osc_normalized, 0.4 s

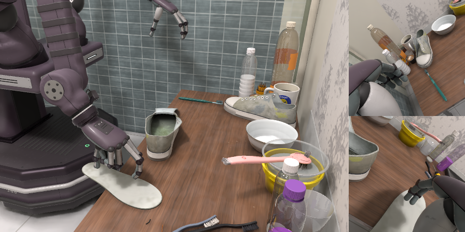R 549 -409 45, 1 1 -100, 100 -3 1, 98, tips 15 -15 140, 23 98 141, 7 99 141, -9 32 70, -22 32 62. L 488 202 260, 0 0 -100, -100 0 0, 114, tips 15 24 137, 21 -109 141, 4 -109 141, -13 -110 136, -28 -111 118. Camera 879 -966 521, -26 85 -46, 96 29 0

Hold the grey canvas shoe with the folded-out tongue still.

[-0.134, 0.041, -0.015, 0.004, 0.011, -0.811, -0.73, 0.000, 0.000, 0.000, 0.000, 0.000, 0.000, 0.000, 0.000, 0.000, 0.000, 0.000, 0.000, 0.000, 0.000, 0.000, 0.000, 0.000, 0.000, 0.000, 0.000, 0.000, -1.00, 0.000, 0.000, 0.000, 0.000, 0.000, 0.000, 0.000, 0.000, 0.000, 0.000, 0.000, 0.000, 0.000, 0.000, 0.000]
